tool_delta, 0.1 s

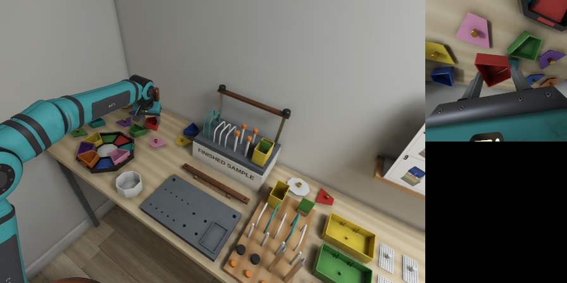R -241 672 855, 3 95 31, -100 1 6, 58. Base. Camera 764, 5 68 73, 100 -7 0

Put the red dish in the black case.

R533558489483499451490
